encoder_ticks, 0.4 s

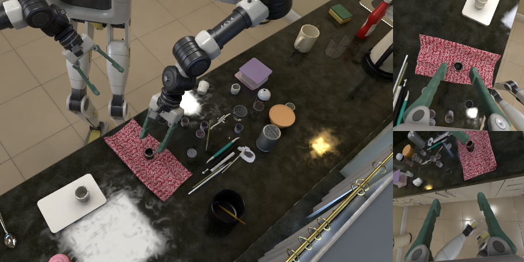R joints 103 1 -89 129 -69 -42 -19, 324 154 119, 21 64 -74, 75 -60 -30, 100. L joints -35 118 44 125 -44 -8 -69, 523 340 92, 35 -24 -91, -57 -82 0, 60. Torso joints 485. Camera 1053 414 1065, -52 6 -85, -8 99 12
3219,2056,1039,3517,1259,1573,1827,100,1651,3389,2549,3467,1550,1953,1258,60,485

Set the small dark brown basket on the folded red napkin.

3222,2055,1040,3518,1257,1574,1831,100,1809,3348,2585,3512,1415,2069,1312,60,485
